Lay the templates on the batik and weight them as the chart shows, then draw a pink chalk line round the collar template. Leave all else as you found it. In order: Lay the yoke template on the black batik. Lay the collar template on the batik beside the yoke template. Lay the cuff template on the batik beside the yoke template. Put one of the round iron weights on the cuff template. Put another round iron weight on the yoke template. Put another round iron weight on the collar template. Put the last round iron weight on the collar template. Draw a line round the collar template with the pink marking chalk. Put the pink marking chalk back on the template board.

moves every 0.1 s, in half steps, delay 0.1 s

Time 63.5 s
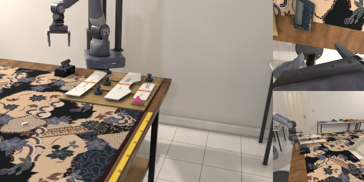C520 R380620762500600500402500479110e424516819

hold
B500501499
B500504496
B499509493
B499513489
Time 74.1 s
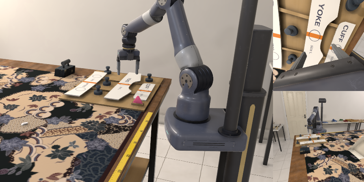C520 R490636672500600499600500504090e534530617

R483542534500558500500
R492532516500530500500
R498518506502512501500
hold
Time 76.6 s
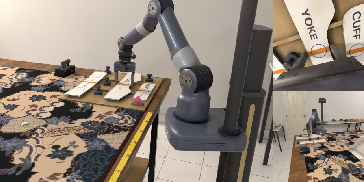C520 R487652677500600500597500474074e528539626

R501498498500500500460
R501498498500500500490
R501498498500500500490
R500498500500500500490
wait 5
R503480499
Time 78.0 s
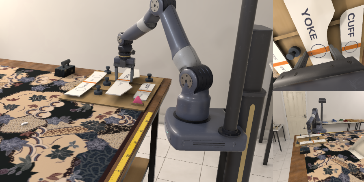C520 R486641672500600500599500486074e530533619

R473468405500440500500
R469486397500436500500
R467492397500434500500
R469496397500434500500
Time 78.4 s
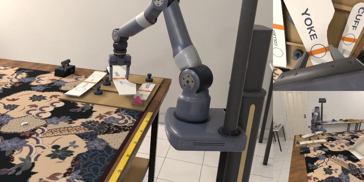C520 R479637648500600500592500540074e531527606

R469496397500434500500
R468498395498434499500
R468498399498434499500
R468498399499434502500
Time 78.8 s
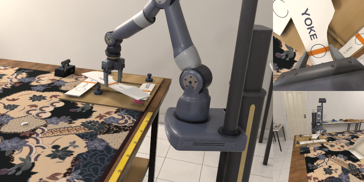C520 R473637628500600500565500576074e530524596

R469498397499434502500
R469498397500436500500
R468498399500436500500
R468496399498434499500
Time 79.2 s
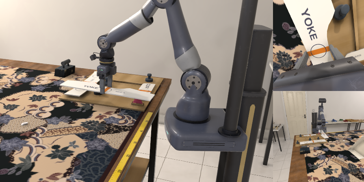C520 R466637603500600500514500599074e528523587

R468496399498434499500
R466498399500434500500
R468498399500436500500
R468498399500436500500
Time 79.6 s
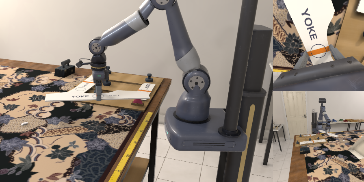C520 R459637581501600500465500594074e525524579

R468498399499434502500
R467498397497432501500
R468500399498436499500
R468508399500434500500
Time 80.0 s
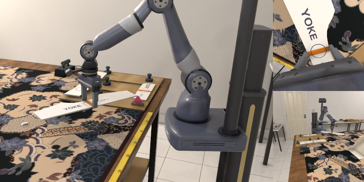C520 R452637558501600500424500564074e520527570

R469520404499436502500
R471540409499442502500
R477558424500452500500
R487562455500470500500
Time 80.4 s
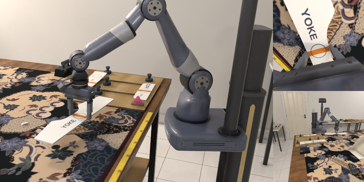C520 R447646541501600501405500531074e511534560

R494556481497488501500
R499536497497498501500
R501518503500500500500
hold
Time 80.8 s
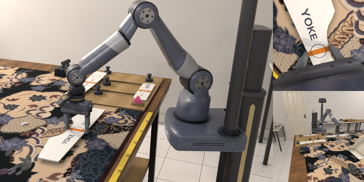C520 R446655539501600500403501525074e506538558

hold
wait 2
R501498503
hold
R503496503
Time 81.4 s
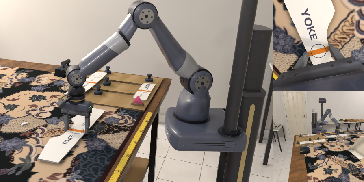C520 R446655539501600500403501526074e506539558

R503496503
hold
hold
R504500499
R508506496500500500514
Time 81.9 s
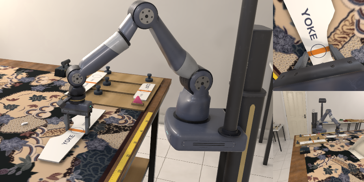C520 R447655539501600500403501526074e506539558

hold
hold
hold
hold
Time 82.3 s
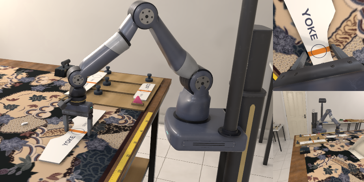C520 R447656539501600500403501526088e506539558

R502496501
R502492501
R501478503
R502462507
R501440528
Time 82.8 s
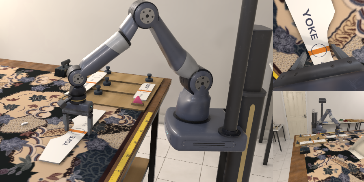C520 R447652539501600500403501526088e508537558

R501428551
R499440578
R498458599500500500508
R497478609
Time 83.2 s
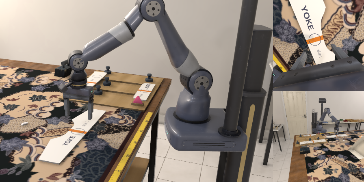C520 R447640552500600500403501526088e514531567

R496490611
R497496614
R498498612
R496498611
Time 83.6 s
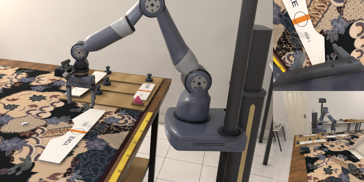C520 R445638578501600499403501526096e514530577

R496498611
R496500611
R498500612
R498500612
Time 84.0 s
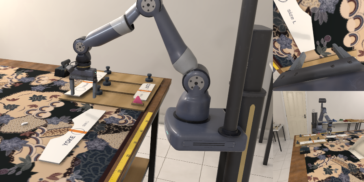C520 R444638603501600499403501526096e512532588

R497498609
R496498611
R496498611
R497500609502498501500
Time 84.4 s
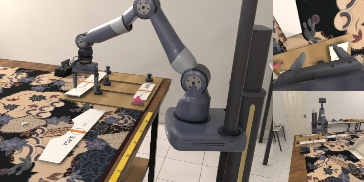C520 R442638626501600499403501525096e510537599

R496500611
R498498612
R499498610
R497500607
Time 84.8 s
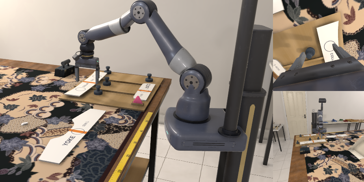C520 R441638648500600499403501525096e507545611

R497504607
R496510605
R496516599
R498520570
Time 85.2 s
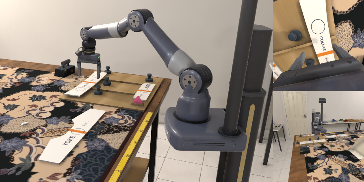C520 R439640671500600499403501525096e504558624

R501522539
R502512513
R499502502
hold
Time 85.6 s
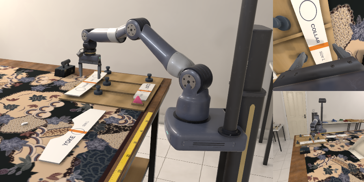C520 R439644679500600500403500525096e503564627

R501500498
hold
hold
R501498496
hold
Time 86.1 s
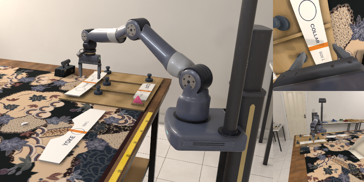C520 R439644679500600500403500525096e503564627

R501498496
hold
hold
hold
R503516499
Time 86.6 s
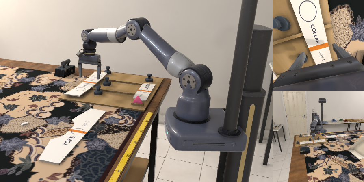C520 R439644678500600500403500525096e503563627

R500532500
R500536500
R500528500
R503516499
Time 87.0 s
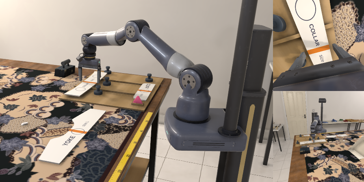C520 R439651678500600500403500525096e502566628

hold
hold
R501498498500500500460
R501498498500500500460
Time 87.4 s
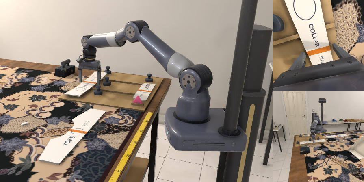C520 R439652678500600500403500525093e502566628

R503498499500500500460
R503498499500500500460
R503498499500500500490
R501498498500500500490
R501498498500500500490
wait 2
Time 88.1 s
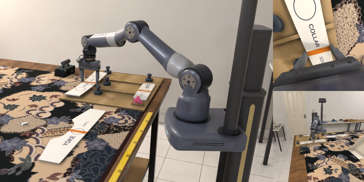C520 R439652678500600500403500525078e502567628

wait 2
R502480501
R504460495
R508440473
R514432443
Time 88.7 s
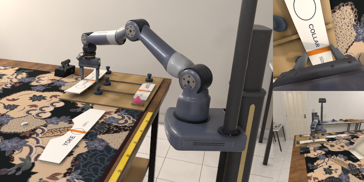C520 R439646676501600500403501525078e503562626

R522442416
R526466399
R527484391
R527492389
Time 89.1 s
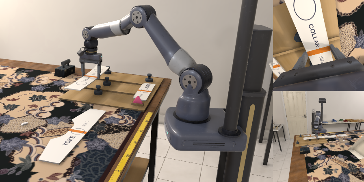C520 R445637653500600500403500525078e509544614

R530496387
R530496387
R527496389
R527498391
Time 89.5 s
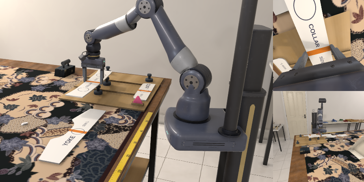C520 R451637632500600500403500525078e516533601

R527498389
R527498389
R527498391
R527498389
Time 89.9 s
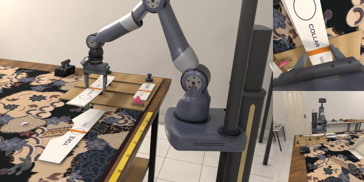C520 R458637605500600500403500525078e522526589

R527496391
R527496389
R527498391
R527498389
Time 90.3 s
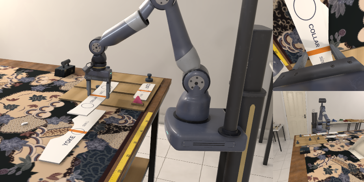C520 R463637584501600501403500525078e527523579

R527498391
R527498391
R527498391
R526500388
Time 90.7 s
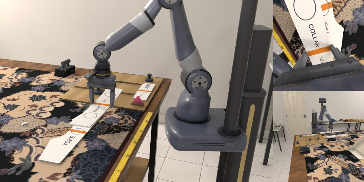C520 R470637558500600501403500525078e531521570

R526508392
R525520394
R522542404
R517560419
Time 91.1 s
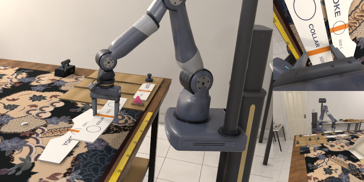C520 R476644536501600501403500525078e530523561

R510566448
R504558478
R502540494
R500520500
